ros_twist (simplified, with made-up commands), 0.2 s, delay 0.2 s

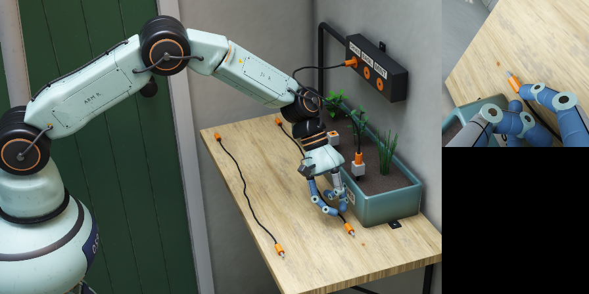R 662 -68 54, 25 -52 -82, -38 73 -57, 21, tips 0 28 102, 12 7 146, -12 7 146. Camera 402 -1213 985, 0 84 -54, 99 -6 -8

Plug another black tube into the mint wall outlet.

twist: {linear: {x: 0.025, y: 0.012, z: -0.082}, angular: {x: 0.03, y: 0.00, z: 0.52}}
gripper: {position: 0.021}
thumb: {thumb_x: 0.000, thumb_y: 0.000, thumb_z: 0.000}
index: {index_x: 0.000, index_y: 0.000, index_z: 0.000}
middle: {middle_x: 0.000, middle_y: 0.000, middle_z: 0.000}
